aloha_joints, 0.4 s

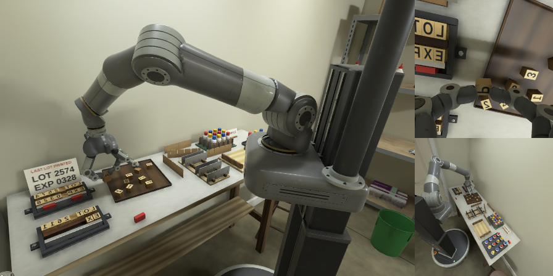R joints -34 66 -53 86 35 69 70, 677 -3 73, -3 -5 -100, -52 -85 5, 18, tips 0 -22 158, 30 116 164, 0 19 160, -30 117 163. Torso joints 860. Base. Camera 186 667 571, 15 -91 -39, -98 -18 6
[-0.596, 1.145, -0.925, 1.494, 0.618, 1.204, 1.222, 0.12, 0.000, -0.022, 0.158, 0.030, 0.116, 0.164, 0.000, 0.019, 0.160, -0.030, 0.117, 0.163, 0.860, 0.000, 0.000, 0.000]

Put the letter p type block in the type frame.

[-0.701, 1.033, -0.772, 1.562, 0.509, 1.037, 0.793, 0.10, 0.000, -0.021, 0.157, 0.030, 0.116, 0.163, 0.000, 0.018, 0.159, -0.030, 0.121, 0.160, 0.860, 0.000, 0.000, 0.000]
